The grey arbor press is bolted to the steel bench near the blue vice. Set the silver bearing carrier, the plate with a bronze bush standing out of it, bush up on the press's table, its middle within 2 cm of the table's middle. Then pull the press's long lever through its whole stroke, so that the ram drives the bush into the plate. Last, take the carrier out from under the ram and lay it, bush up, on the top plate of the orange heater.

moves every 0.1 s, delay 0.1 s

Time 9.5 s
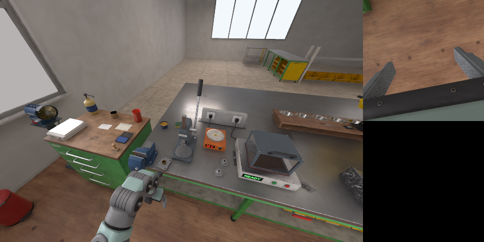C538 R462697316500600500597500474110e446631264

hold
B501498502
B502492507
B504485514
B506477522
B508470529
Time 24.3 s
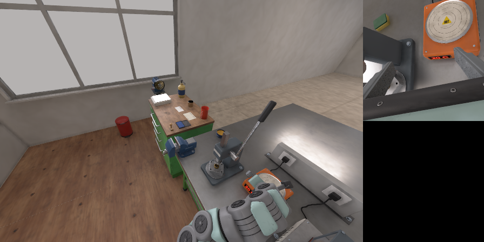C538 R599659327538574556556530423110e522630274

R500468514506508516500
R500468514507508516500
R499469514507508516500e529476499
R499468514507508516500
R500467514507508517500e535481494
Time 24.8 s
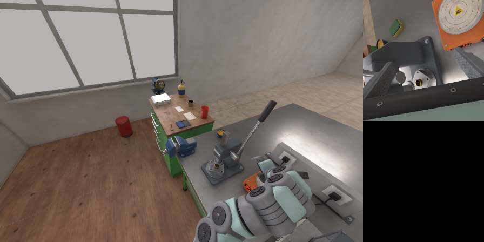C538 R599640335524576560528553420110e538613276

R499468515507508517500e536481492
R501467514507508516500e534479489
R499468515507507516500e534481487
R499467515507507516500e535481485
R499467514508508517500
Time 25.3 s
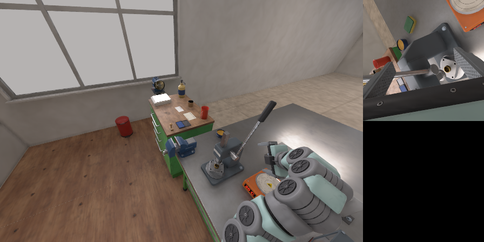C538 R599625342513575565501565424110e552605273

R499467514508508517500
R499467514507508516500
R500465514508508516500
R499467514508508517500
R500466513508508517500
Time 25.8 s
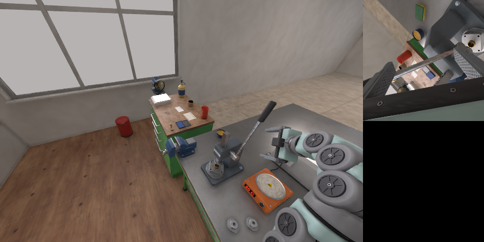C538 R599608349503570572470569434110e569593264

R500465514508508516500
R500466514508509516500
R500466516508509516500
R501466515508508516500
R500464515508508516500
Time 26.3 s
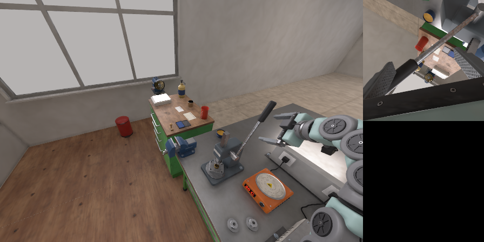C538 R599591357496561579440562449110e580581260

R500466514507509516500
R500467514507508515500
R501479509505505509500
R500493503
hold
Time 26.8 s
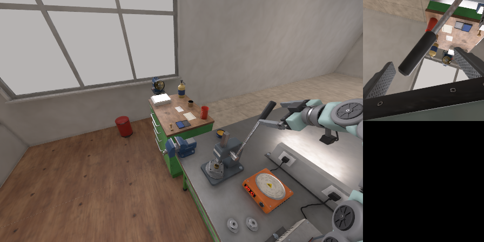C538 R599577363493552585422551463110e584571260

R501500501501500500500
R500501502
R499506510
R498512519
R498517529
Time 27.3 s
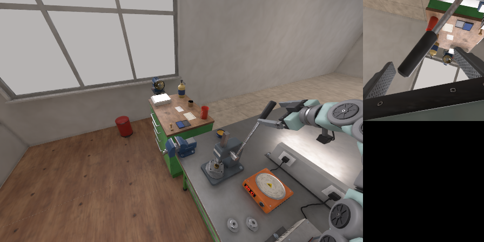C538 R599578366493551586422551464109e584572261

R500500500
hold
hold
R500500500
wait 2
R502502499
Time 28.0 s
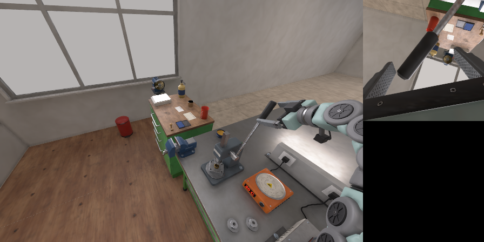C538 R600579366493551586422551464110e583572262

R504504498
R504509503
R503513510500501500500
R501517520
R499519527
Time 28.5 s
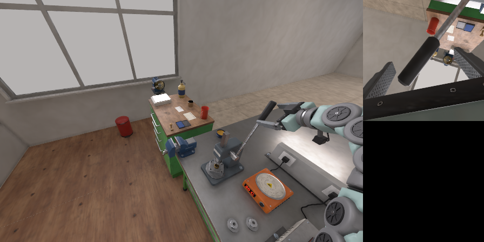C538 R601582368494551586422551464110e583574263

R498518531
R497518531
R497511522
R499506509
hold
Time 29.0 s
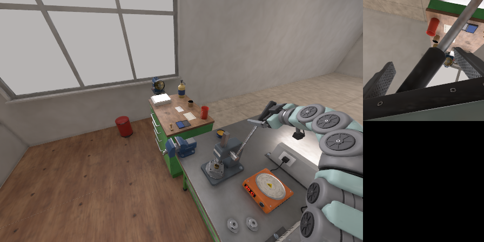C538 R600591382493551586422550464110e581572272

hold
R495497498503499497500
R488495495507498493500
R480494492510497489500e484538488
R474490491512495487500e476540489
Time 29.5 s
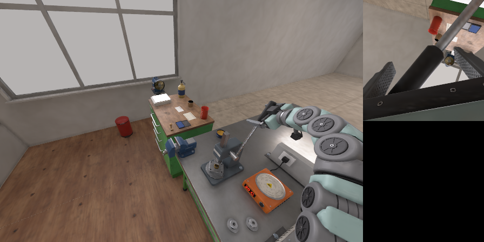C538 R598590381495548588425556466110e579578271

R470489490513494487500e470541493
R470490491513494486500e463539497
R471491491512494486500e462532502
R472492491510494487500e459530511
R472495491510493487500e459532517
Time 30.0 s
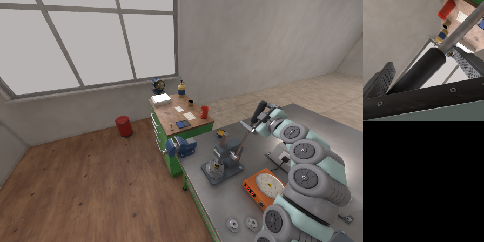C538 R585585375497528596444579475110e562598267

R470498491510493486500e462534520
R467501490509492485500e470533515
R463504489509492484500
R461506488509491484500
R459507487508490485500
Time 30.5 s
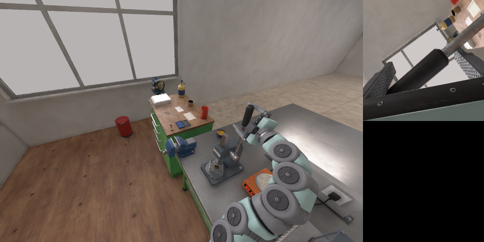C538 R570584368491511599468594487110e543615275

R460509487507490484500
R460511486507489484500
R460514485507489484500e488523494
R461517485507489484500e490524493
R462519485506489483500e490521492
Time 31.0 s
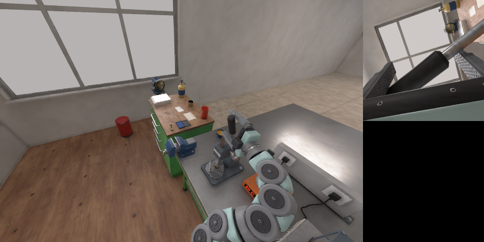C538 R550588360476500597495600499110e532627273

R463522485505490483500e490520492
R464524486505490483500e495522491
R465527487505489483500e504526489
R467529487504489483500e509528486
R469531487503490483500e512527484
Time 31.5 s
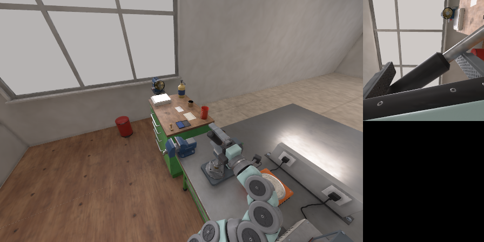C538 R531601352457500590527596513110e530642266

R472532488503491482500e514524483
R475532489503491482500e516520482
R479531490503492482500e517516482
R482530491503493481500e514513483
R485529493504493480500e514509484
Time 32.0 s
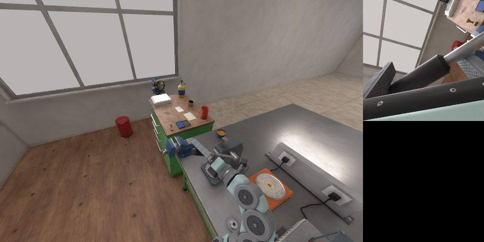C538 R519616346446510584549584522110e535651258

R487528494505493479500e511506486
R489528495506493477500
R490528495506492475500
R492527496507492473500
R494526497509493473500
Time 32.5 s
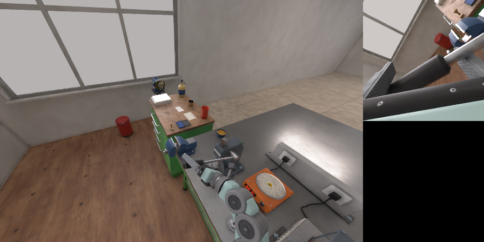C538 R511633342444524579567569527110e537656251

R496521499510493474500
R497516500510494476500
R499511500510494478500
R499510501510494478500
R499511501510494478500
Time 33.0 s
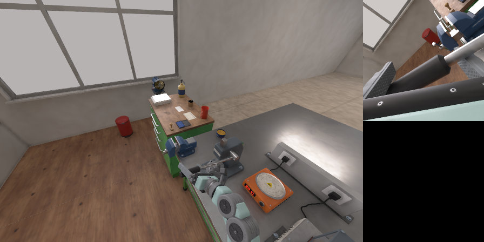C538 R508646341447532579578556530110e534661246

R499515500511494476500
R499520500511494474500
R499522500511494474500
R499521501511494474500
R500521501511494474500
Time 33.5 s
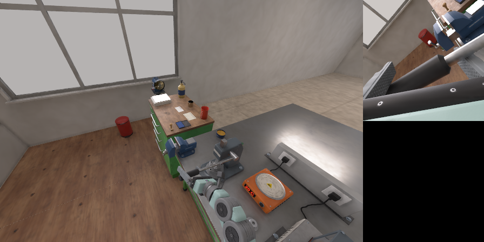C538 R508651341449532580581550531110e532664242

R500522501511494474500
R500522501511494474500
R501522502511494474500
R501522502511494473500
R502522502511494473500
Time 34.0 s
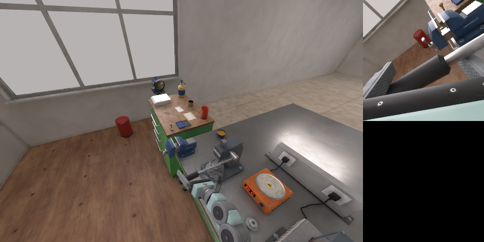C538 R508658341452534581585541533110e530667238

R502522502510494473500e507501486
R502522502510494473500e508500486
R503522503511494474500
R503522503511494473500
R504522503510494473500
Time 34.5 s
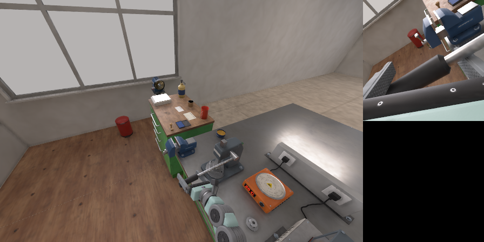C538 R508666341455534582588532535110e530669234

R504521503510494473500
R504522503510494473500
R505522504510494473500
R505522504509495473500
R506522504509495473500
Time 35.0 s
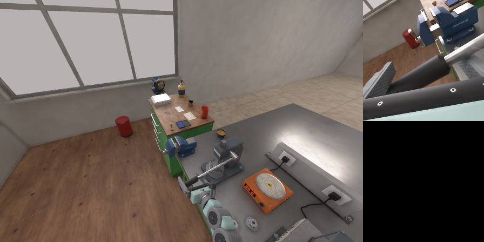C538 R509673341458535584591522536110e529671231

R506522504509495473500
R506519504509495474500
R504514503
R500500500500500500500
hold
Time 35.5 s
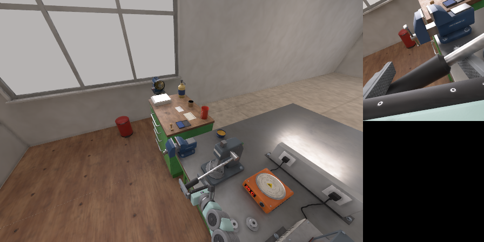C538 R511678342460534585592516537110e528673229

R500502501
hold
hold
hold
R501503499
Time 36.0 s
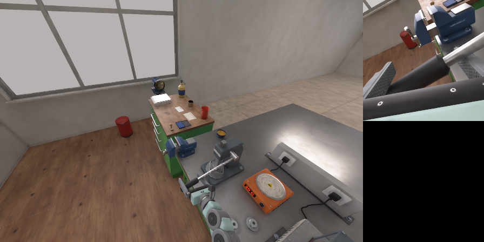C538 R510677342460534585591518536110e528673230

R500501499
R499493498500500498500
R497483497500500500500
R496474496498499503500
R496469496497499507500
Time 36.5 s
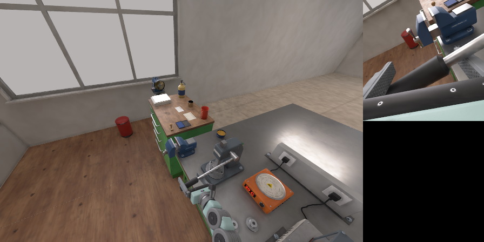C538 R509673342458534584590523536110e528672231

R496468496496499509500
R497470497496499511500e508489514
R499467498495499514500
R501465498494499516500
R504460499494499517500
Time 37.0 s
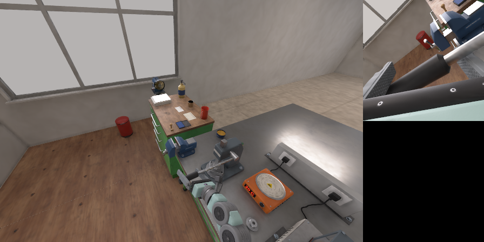C538 R508655340449531581581548533110e531666239

R506458500494500517500
R510455502496502517500
R512457503498504518500
R515458504499506518500
R517459505500507518500e505491507
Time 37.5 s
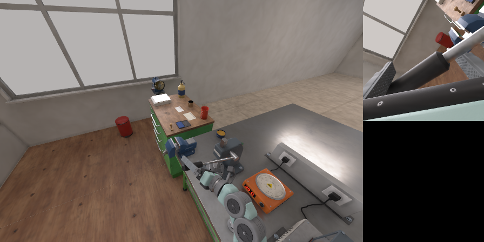C538 R511632341443520580562574526110e535658250

R520460506500508518500
R521462507500508518500
R524465508499509517500
R525467508499509517500
R527469509498509518500
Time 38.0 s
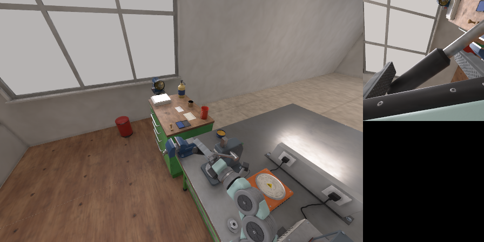C538 R522611345452504588538591516110e537652255

R529470510497509518500
R531472511497510517500
R532475511497510517500
R532479511496509516500
R533481511495509516500
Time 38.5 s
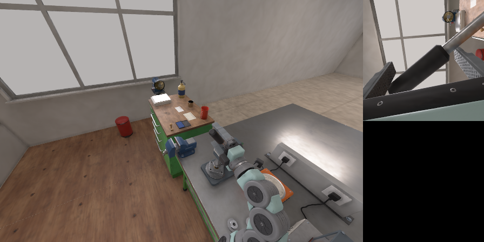C538 R538595351467498594510599506110e541644261

R523487508496506511500e510488505
R509495503499503505500
hold
hold
R505500509497502503500
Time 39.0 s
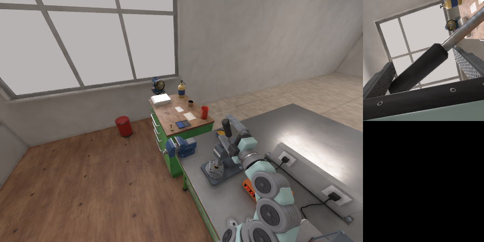C538 R547589355476498597494600500110e545638264

R512499517494503506500
R522495522492505510500
R528495522490507513500
R533494520489509515500
R534494518489509515500
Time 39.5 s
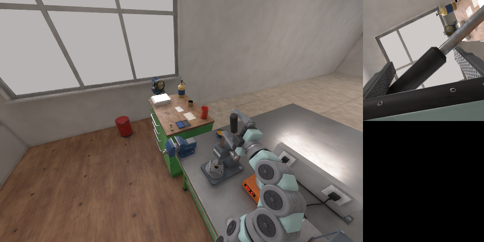C538 R556587362482505598479597491110e549630269

R536496517489509514500
R536498515489509514500
R536501514488509514500
R536502513488509514500
R535504513489509514500
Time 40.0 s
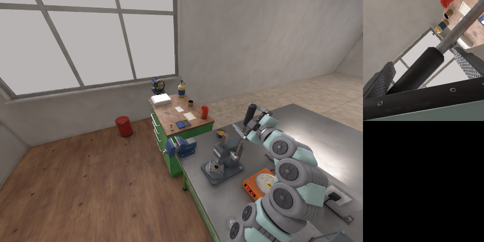C538 R575585371493522597452585478110e560614274

R535506512489508513500
R534508512488507513500
R533510511488507513500
R531512510488507513500
R529512509489507512500e516462506
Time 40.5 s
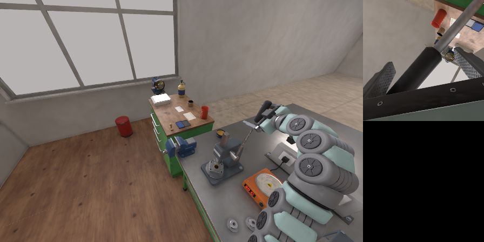C538 R593589378497543590429563468110e573594277

R518506505493505507500e509477506
hold
R502501499
R501504500
R501499499
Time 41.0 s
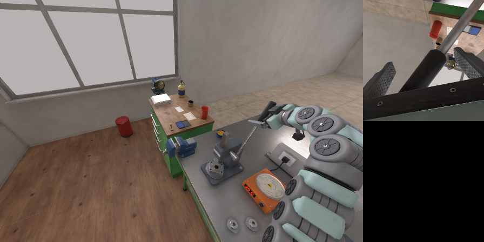C538 R601592381497552585421551466110e578583278

R501493489500500500500
R501487477500499500500
R501483468501498499500
R498482464501496498500
R496488465500495496500
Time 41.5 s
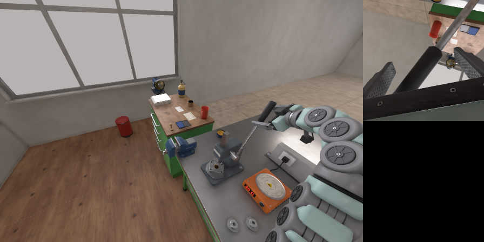C538 R601587372496552586421552466110e580584273

R494498469499494493500
R491509475498492490500
R489519479497490488500
R487523483498489486500
R486529485497489485500
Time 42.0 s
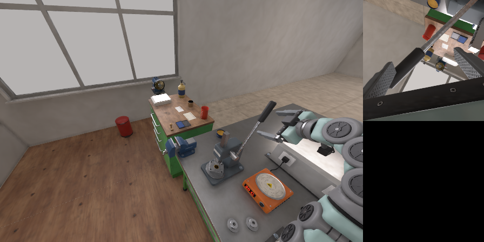C538 R597588357495553585435562457110e581590265

R485529487497489485500
R486530487497489485500
R485530486497489484500
R485529487497489484500
R486529486497489485500e495523488
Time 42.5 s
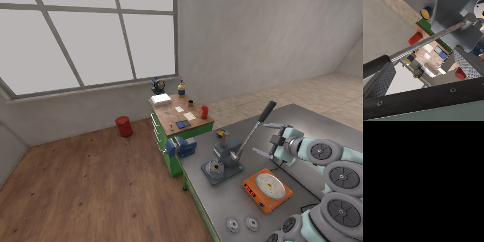C538 R590603349495558581464575444110e576605263

R486530486497489485500e500521483
R486530486497489484500e500519481
R485530487497489484500e498517479
R486530490497489485500e497515480
R486530493497489485500e495513480
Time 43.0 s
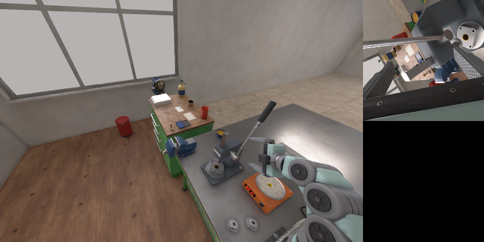C538 R582619342497563578498578437110e574616253

R487530497497489485500
R488531500497490485500e492508483
R489531504498490485500e492506485
R490531506498490484500
R490532508498489484500
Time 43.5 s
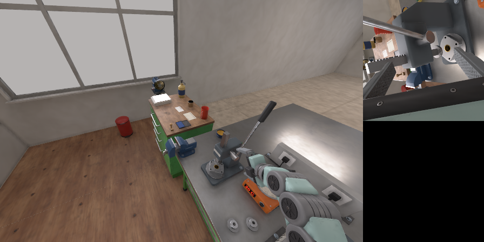C538 R575635341501567574532570436110e570622245

R490532509498489484500
R490531509498490484500
R489532508498490484500
R490531508498490484500
R490531509498490485500
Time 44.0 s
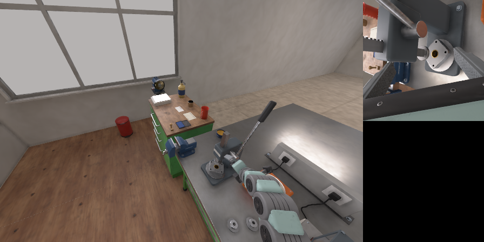C538 R570652345506569573562554444110e562631245

R489532509498490485500
R490531509498490484500
R490532508498491484500
R490532508498491484500
R490531508498490484500
